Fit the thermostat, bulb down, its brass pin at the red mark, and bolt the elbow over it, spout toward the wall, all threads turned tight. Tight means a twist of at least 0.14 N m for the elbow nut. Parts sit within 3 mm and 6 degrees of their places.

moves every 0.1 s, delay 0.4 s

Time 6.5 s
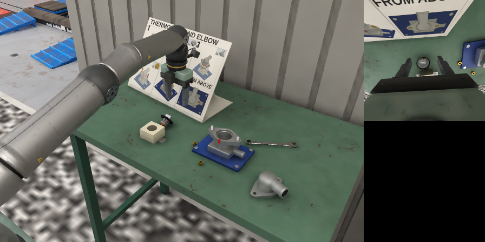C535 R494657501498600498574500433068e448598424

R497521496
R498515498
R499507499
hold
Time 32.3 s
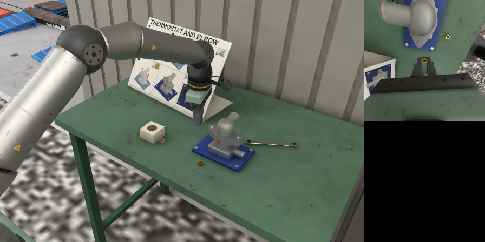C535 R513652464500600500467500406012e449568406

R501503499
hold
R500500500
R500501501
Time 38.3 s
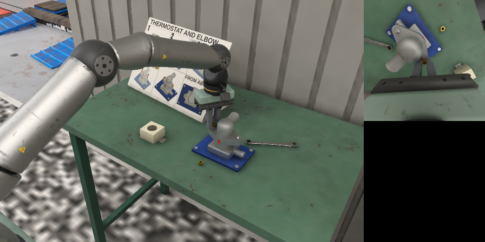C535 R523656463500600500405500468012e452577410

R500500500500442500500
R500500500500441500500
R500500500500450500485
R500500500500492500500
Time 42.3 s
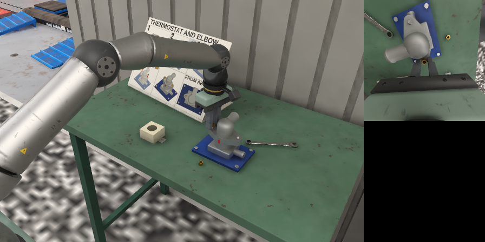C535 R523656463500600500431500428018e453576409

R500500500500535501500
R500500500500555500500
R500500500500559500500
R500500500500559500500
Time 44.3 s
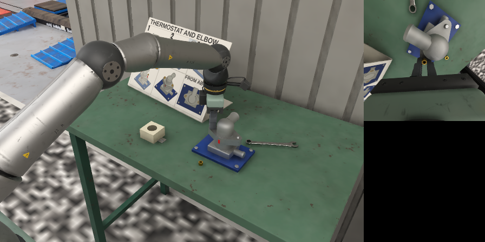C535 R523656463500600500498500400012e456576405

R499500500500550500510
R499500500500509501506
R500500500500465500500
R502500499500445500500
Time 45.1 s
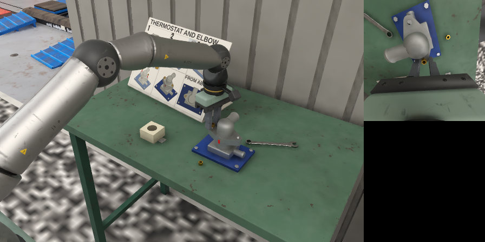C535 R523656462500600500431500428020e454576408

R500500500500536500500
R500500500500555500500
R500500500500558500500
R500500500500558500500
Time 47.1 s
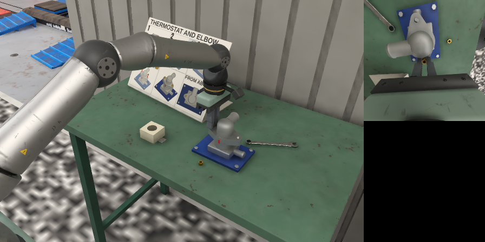C535 R523656463500600500426500433012e454576408

R500500500500441500500
R500500501500442500500
R501500500500450500488
R500500500500491500500
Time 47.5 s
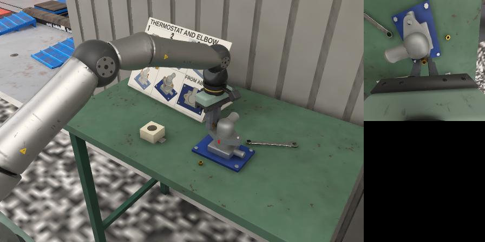C535 R523656462500600500423500436018e453576409

R500500500500536500500e498500502
R500500500500555500500
R500500500500558500500
R500500500500558500500
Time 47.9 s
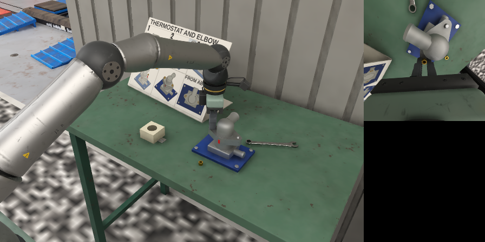C535 R523656462500600500497500400012e456576405

R500500500500554500500
R500499500500534500500
R500499500500512500500
hold
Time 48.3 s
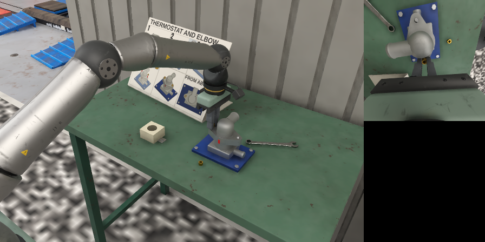C535 R523656463500600500426500433012e454576408

hold
hold
hold
hold
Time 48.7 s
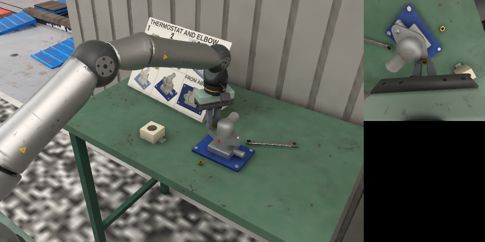C535 R523656463500600500405500468012e453577410

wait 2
R499498500500475500510
R499498500500450500506
R500499499500443500500
R501501499500442500500
R500501500500442500500
R500500500500450500488
R500500500500491500500
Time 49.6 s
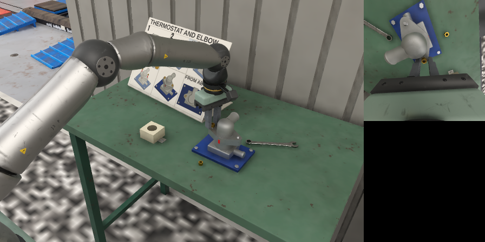C535 R523656463500600500424500435018e454576408

R500500500500536500500
R500500500500555500500
R500500500500558500500
R500500500500558500500
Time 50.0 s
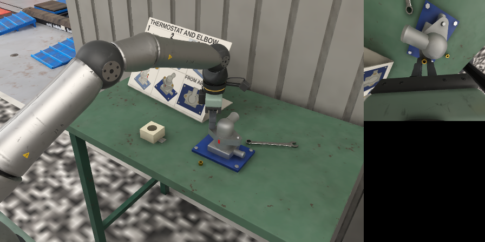C535 R523656463500600500489500401012e456575405

R500500499500550500510
R500500499500509500506
R500500500500465500500
R500499500500445500500
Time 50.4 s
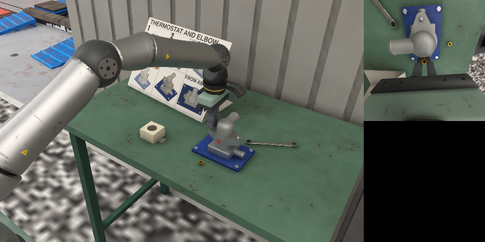C535 R523656463500600500434500425012e454576408

R500499500500442500500
R500500500500442500500
R500500500500450500488
R500500500500491500500
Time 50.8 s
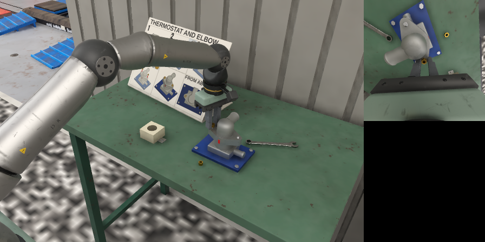C535 R523656462500600500423500436018e453576409

R500500500500535500500
R500500500500555500500
R500500500500559500500
R500500500500558500500
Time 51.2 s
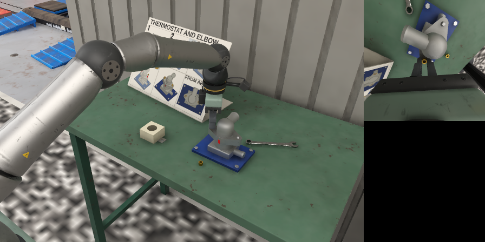C535 R523656463500600500497500400012e456575405

R500500500500550500510
R500500499500509500506
R500500499500464500500
R500499500500445500500
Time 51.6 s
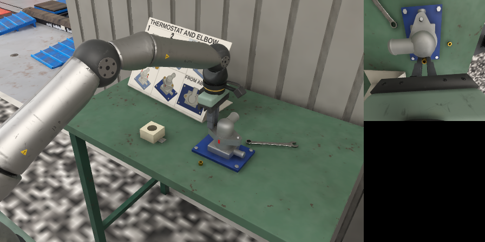C535 R523656463500600500434500425012e454576408

R500499500500442500500
R500500500500442500500
R500500500500450500489
R500500500500491500500
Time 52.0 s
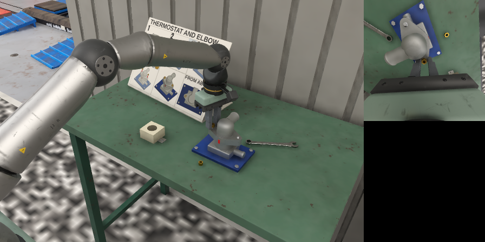C535 R523656462500600500417500444018e453576409

R500500500500535500500
R500500500500555500500
R500500500500559500500
R499500500500558500500
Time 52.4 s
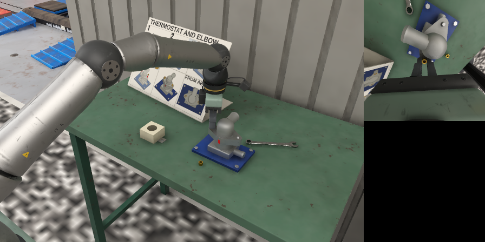C535 R523656463500600500497500400012e456575405

R499500500500550500510
R499500500500509500506
R500500500500464500500e507498492
R501499499500445500500
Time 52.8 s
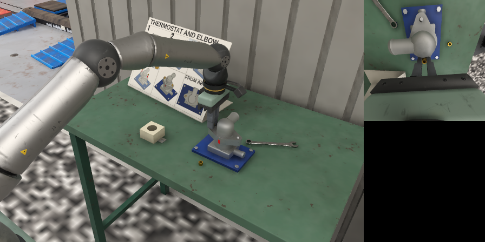C535 R523656463500600500443500418012e454576408

R501499499500442500500
R499500501500442500500
R500500501500450500488
R500500499500491500500
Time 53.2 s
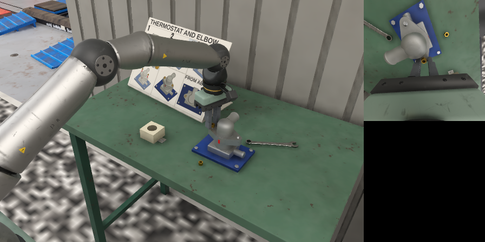C535 R523656463500600500423500436018e453576408

R500500500500536500500
R500500500500555500500
R500500500500558500500
R500500500500558500500
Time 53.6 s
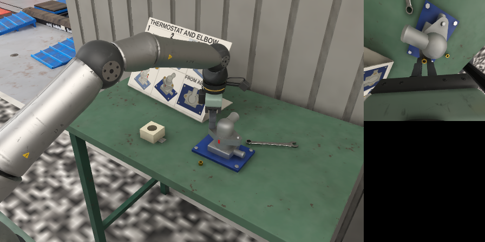C535 R523656463500600500489500401012e456575405

R500500499500554500500
R500500499500534500500
hold
hold
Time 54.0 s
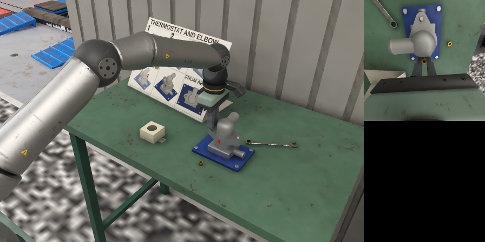C535 R523656463500600500434500425012e454576408

hold
R500500500500500500500
hold
hold
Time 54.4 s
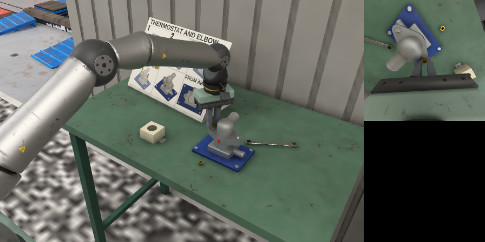C535 R523656463500600500405500468012e452577410

hold
R500500499500475500510
R500500499500450500506
R500500499500442500500
R500500500500441500500
R500500500500442500500
R500500500500450500489
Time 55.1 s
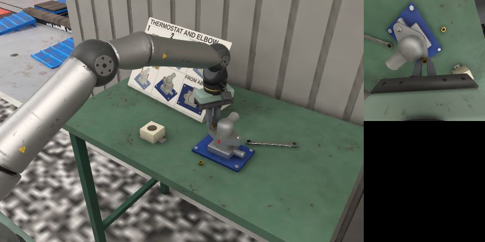C535 R523656463500600500407500463012e453576409

R500500500500491500500
R500500500500536501500
R500500500500555501500
R499500500500558500500
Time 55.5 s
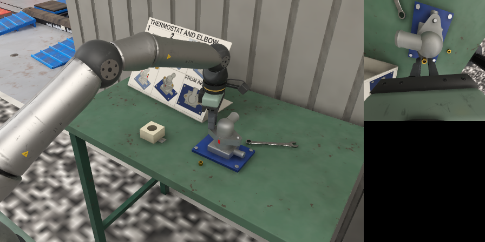C535 R523656463500600500469500405018e456575406

R499500500500558500500
R499500500500550500510
R499500500499509500506
R500500500500464500500
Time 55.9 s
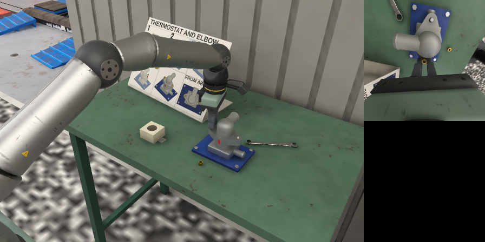C535 R523656463500600500452500412012e455576407

R501500500500445500500
R501499499500442500500
R500500500500442500500
R500500500500450500488
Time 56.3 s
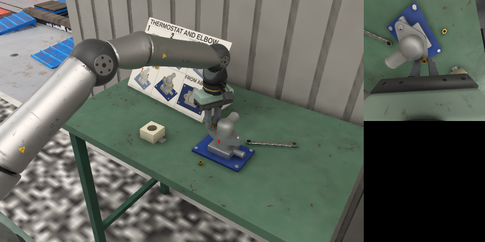C535 R523656463500600500412500452018e452576410

R500500500500491500500
R500500500500535500500
R500500500500555500500
R500500500500558500500
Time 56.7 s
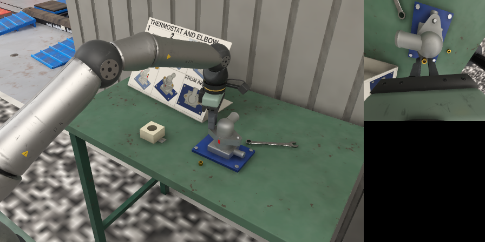C535 R523656463500600500469500405018e456576406

R500500500500558500500
R500500500500550500510
R500500500500509500506
R499500500500465500500
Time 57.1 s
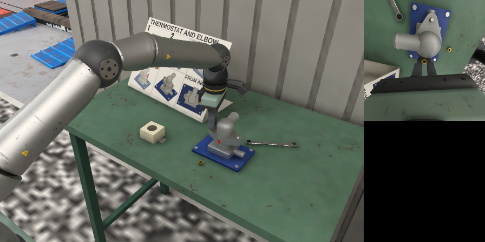C535 R523656463500600500452500412012e454576407

R500500499500445500500
R500500500500441500500
R500500500500442500500
R500500500500450500488
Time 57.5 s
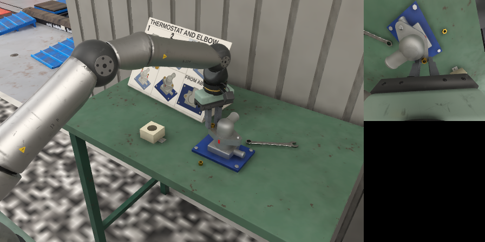C535 R523656463500600500412500452018e453577410

R500500500500491500500
R500500500500536500500
R500500500500555500500
R500500500500558500500
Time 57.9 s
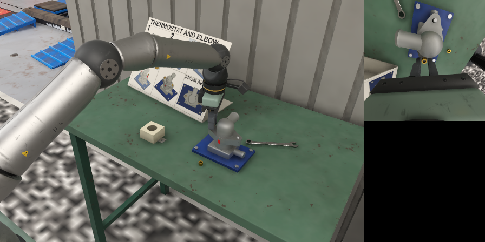C535 R523656463500600500480500402018e455576406

R500500500500558500500
R500500499500550500510
R500500499500509500506
R500500499500465500500
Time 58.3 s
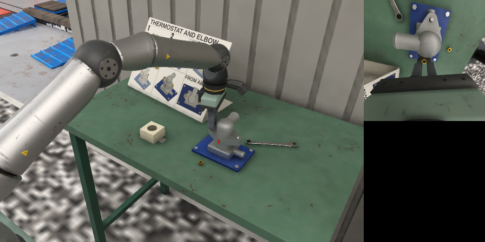C535 R523656463500600500452500412012e454576408

R500500500500445500500
R500500500500442500500
R500500501500442500500
R500500500500450500488
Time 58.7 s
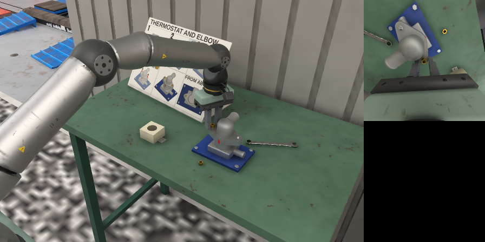C535 R523656462500600500412500452022e452577410

R500500500500491500500
R500500500500535500500
R500500500500555500500
R500500500500558500500
